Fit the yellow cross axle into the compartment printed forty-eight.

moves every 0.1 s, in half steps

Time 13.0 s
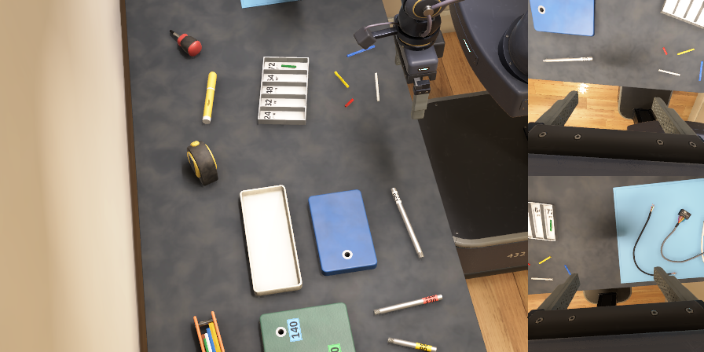C557 R506785589500600500486500599110e573701622 L545782484500600500486500599110e620700491

R502498501 L502498501500500500460
L495504514500498500460
L485514534500492500460
L473526555500488500500
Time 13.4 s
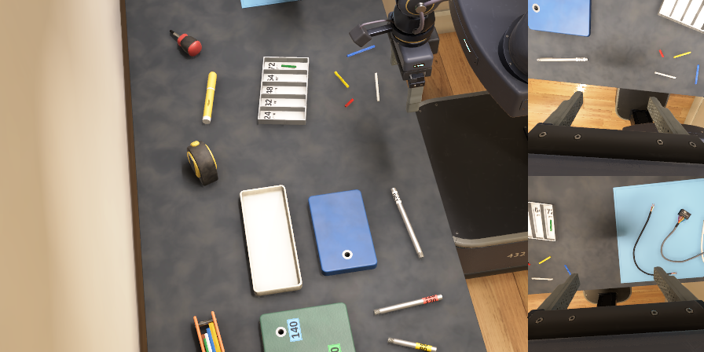C557 R506785589500600500486500599110e573701622 L543784489500600500482500598089e618700491

L464534570500486500465
L460542580500484500500
L460544580499482502500
L460546580500482503500
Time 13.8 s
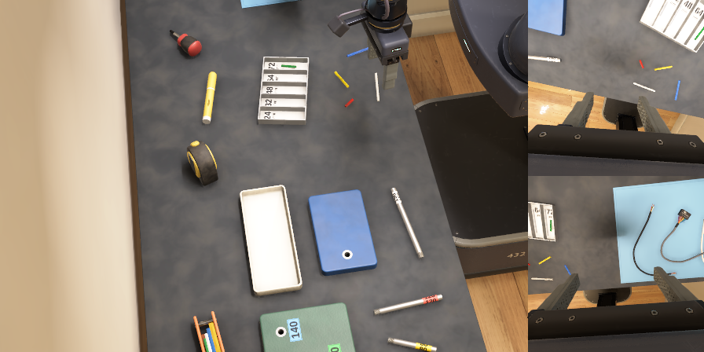C557 R506785589500600500486500599110e573701622 L534793505500600499470501595061e605701491

L462548576502484501500
L462552576502484501500
L463556572500484500500
L466560567500482500500
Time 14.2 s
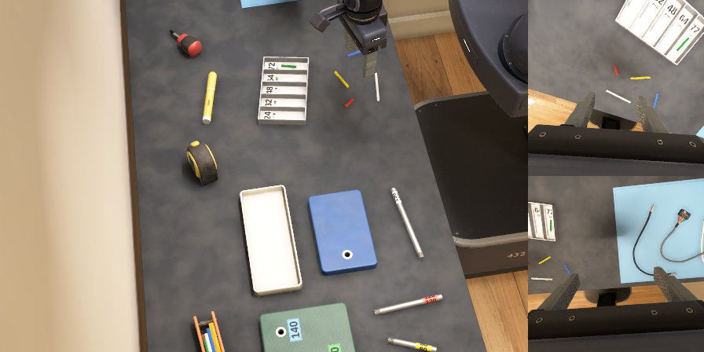C557 R506785589500600500486500599110e573701622 L526805521501600500459501591061e589704496

L469568564500482503500
L475570551500484503500
L481572540502486501500
L487564525500490500500
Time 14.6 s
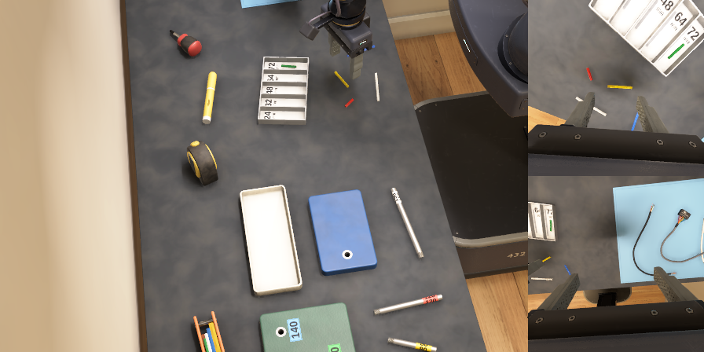C557 R506785589500600500486500599110e573701622 L521821531501600500449500586061e574709503

L495550511
L499532504
hold
hold
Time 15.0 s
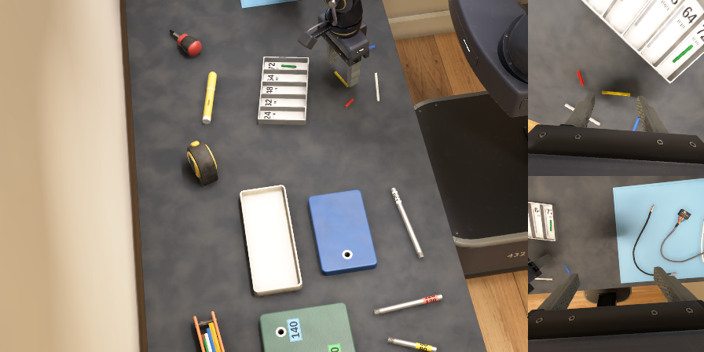C557 R506785589500600500486500599110e573701622 L520826532501600499448501585061e569713506

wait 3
L503498500
hold
hold
L502500501
L502514501
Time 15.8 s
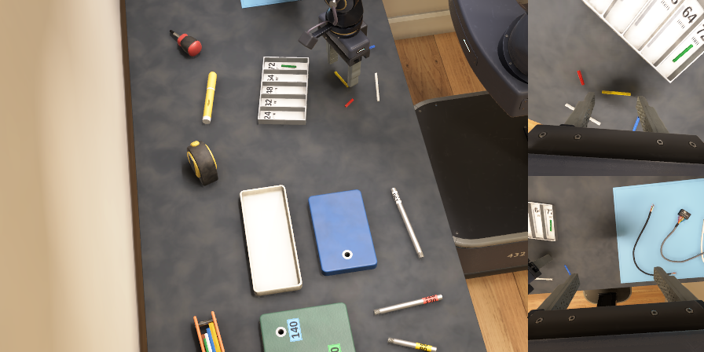C557 R506785589500600500486500599110e573701622 L520827532500600500448500585061e569713506

L502526501
L501526498
L500516500502498501482
L501508498
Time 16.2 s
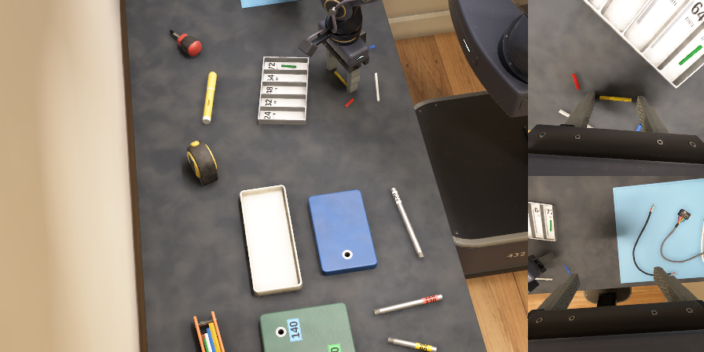C557 R506785589500600500486500599110e573701622 L520831532500600500447500585061e566715507

L503504500
hold
hold
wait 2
L502484501
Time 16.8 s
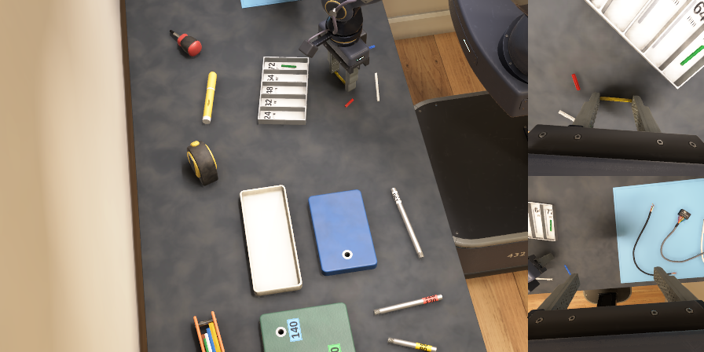C557 R506785589500600500486500599110e573701622 L520832532500600500447500585047e566715507

L498468499500498500500
L484456496500482500500
L467454491500462500500
L448464487498444499500
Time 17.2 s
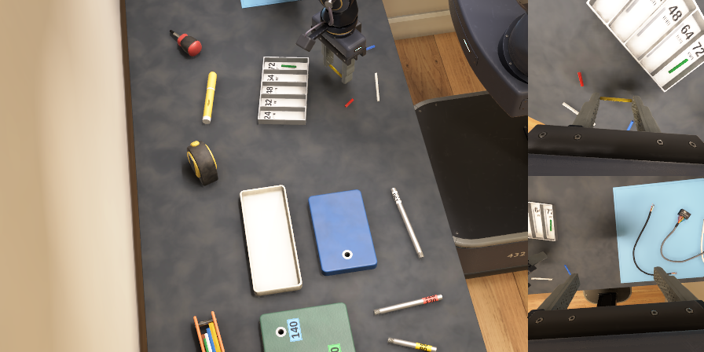C557 R506785589500600500486500599110e573701622 L516824531500600500436500577047e569712506

L435476485500436500500
L427488482500432500500
L428496480499432502500
L431504482499436502500
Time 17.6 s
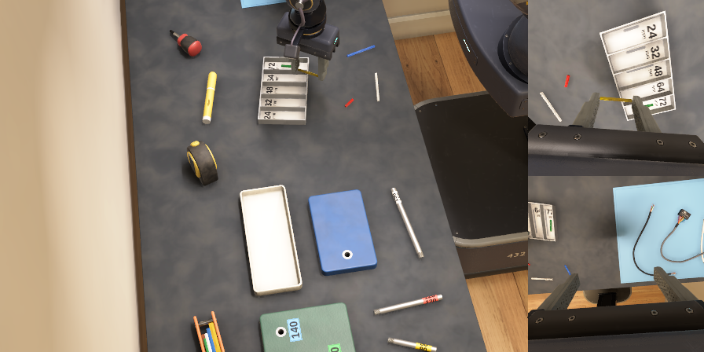C557 R506785589500600500486500599110e573701622 L501821527501600500407501537047e563717511

L441512487499446502500
L457518488499462502500
L474520491499478502500
L491514496502490501500
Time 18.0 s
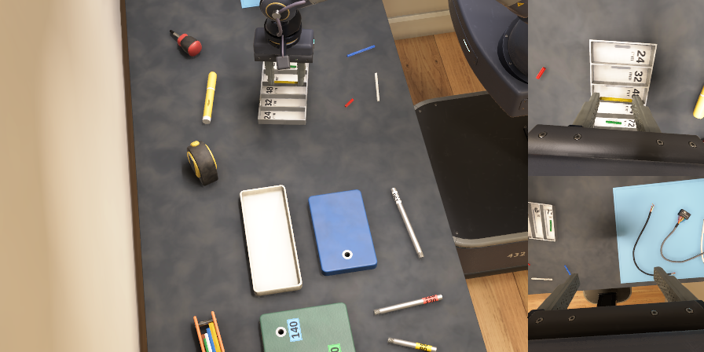C557 R506785589500600500486500599110e573701622 L491824525500600500400501508047e556723514

L498504499
hold
hold
L499508502
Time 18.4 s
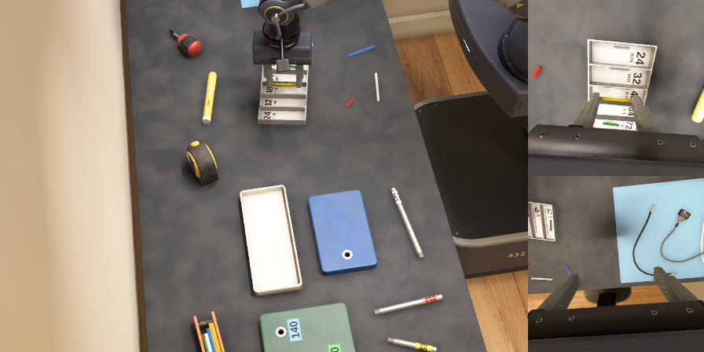C557 R506785589500600500486500599110e573701622 L491825525500600500400500507047e556724514

L498518503
L499524502
L500522500e489514495
L503518500
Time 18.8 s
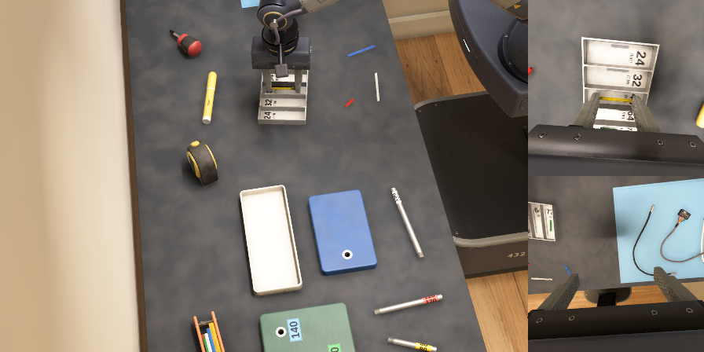C557 R506785589500600500486500599110e573701622 L490830525500600500400500507047e554726514

L503512500
L502506501
hold
hold
L502500501499500502510
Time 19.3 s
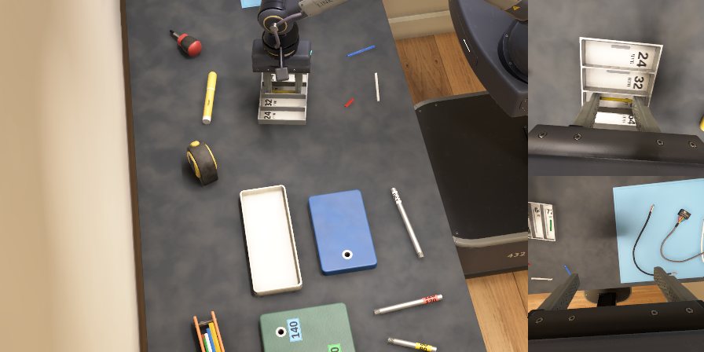C557 R506785589500600500486500599110e573701622 L490831525500600500400500507047e553727514

L503500500499500502507
hold
hold
hold
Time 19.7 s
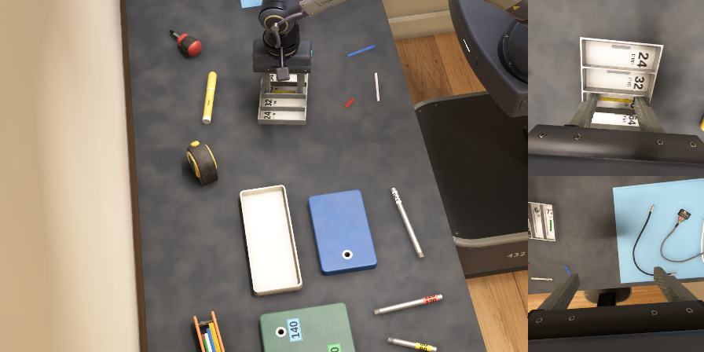C557 R506785589500600500486500599110e573701622 L490832525500600500400500507054e553727514

L502498501
L502488501
L502468501
L503444500
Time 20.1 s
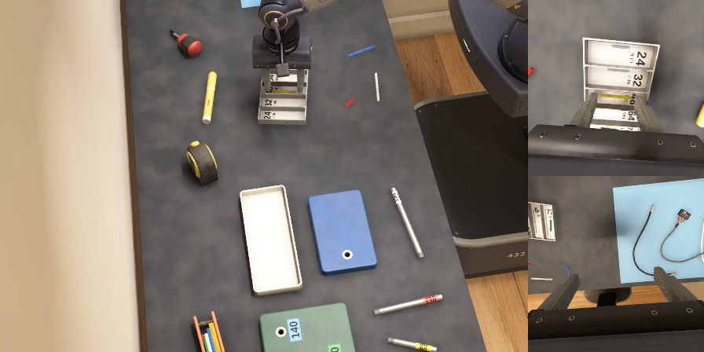C557 R506785589500600500486500599110e573701622 L490827525500600500400500507054e554725514

L504422501
L513410499500500500530
L526402499
L537420500
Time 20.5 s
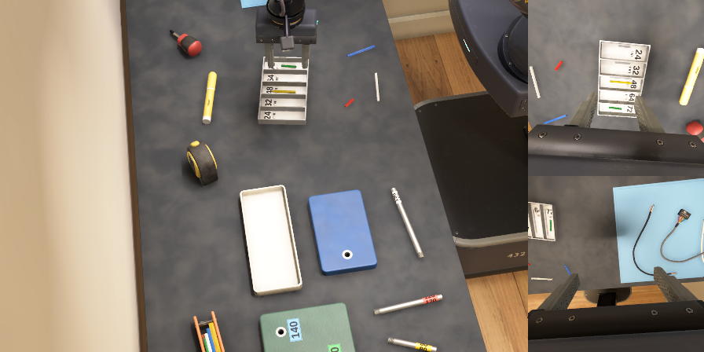C557 R506785589500600500486500599110e573701622 L494809525499600500400499507054e563717513

L540440499
L531464498
hold
L504496501
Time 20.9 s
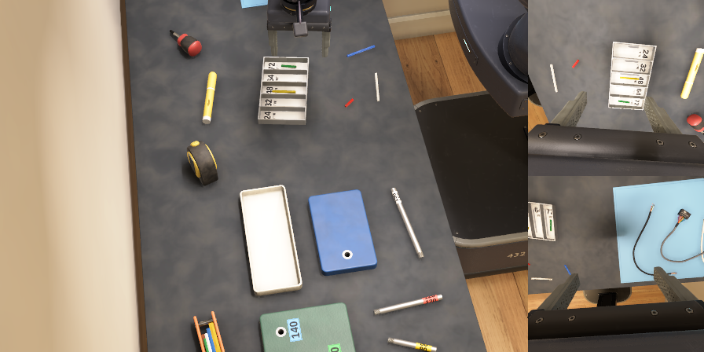C557 R506785589500600500486500599110e573701622 L499802525500600500400500507084e569711512

L502500501
hold
hold
hold
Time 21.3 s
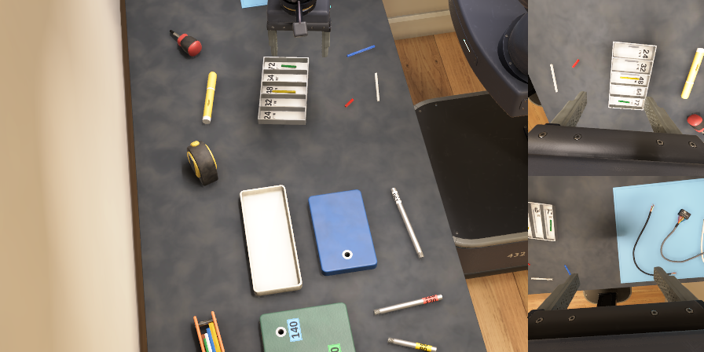C557 R506785589500600500486500599110e573701622 L499802525500600500400500507084e569711512

hold
hold
hold
hold
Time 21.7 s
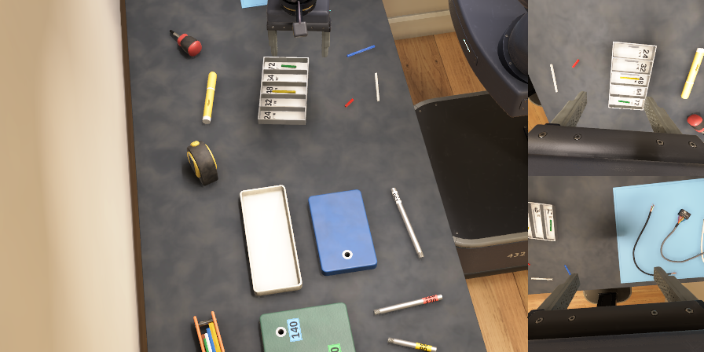C557 R506785589500600500486500599110e573701622 L499802525500600500400500507084e569711512

done
